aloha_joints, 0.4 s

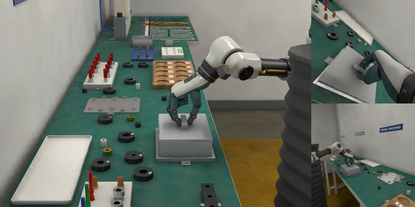R joints -24 13 126 -9 -67 32, 320 -315 79, 4 -4 -100, 93 -37 5, 15, tips 15 29 124, 24 59 125, 6 59 126, -10 43 56, -22 42 51. Torso joints 434. Base. Camera 828 706 551, -36 -87 -35, -92 39 0
[-0.418, 0.232, 2.191, -0.157, -1.165, 0.556, 0.16, 0.015, 0.029, 0.124, 0.024, 0.059, 0.125, 0.006, 0.059, 0.126, -0.010, 0.043, 0.056, -0.022, 0.042, 0.051, 0.434, 0.000, 0.000, 0.000]

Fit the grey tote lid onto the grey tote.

[-0.418, 0.231, 2.190, -0.158, -1.163, 0.556, 0.30, 0.015, 0.025, 0.124, 0.024, 0.068, 0.125, 0.006, 0.069, 0.126, -0.010, 0.041, 0.061, -0.021, 0.039, 0.055, 0.434, 0.000, 0.000, 0.000]
